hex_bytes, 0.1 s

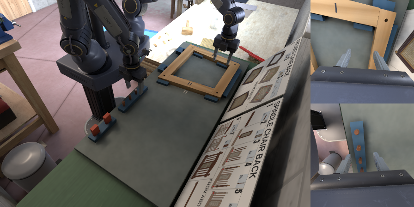R -93 625 663, 1 100 0, 84 0 -55, 60. L 337 616 861, 0 100 0, 84 0 -55, 60. Base. Camera 719, 0 74 67, 100 0 0

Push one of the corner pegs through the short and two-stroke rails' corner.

6F67E7810800800800755800800800800800800757800800800
